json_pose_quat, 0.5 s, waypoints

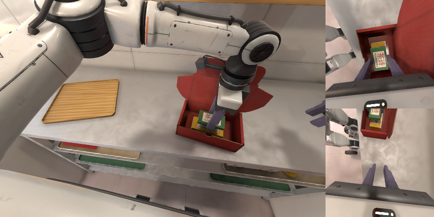R 441 -381 146, 4 26 -97, 99 -15 0, 30. L 428 -105 80, 5 -1 -100, 99 -14 5, 54. Base. Head 12 50. Camera 145 15 436, 63 13 -77, 20 -98 0
{"right": {"position": [0.441, -0.381, 0.146], "rotation": [0.084, -0.753, -0.645, -0.101], "gripper": 0.030}, "left": {"position": [0.428, -0.105, 0.080], "rotation": [0.019, 0.755, 0.656, 0.014], "gripper": 0.054}, "base": [0.000, 0.000, 0.000], "head": [0.201, 0.873]}

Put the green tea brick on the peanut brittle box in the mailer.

{"right": {"position": [0.442, -0.381, 0.146]}, "left": {"position": [0.428, -0.106, 0.044], "rotation": [0.020, 0.755, 0.655, 0.016], "gripper": 0.065}}
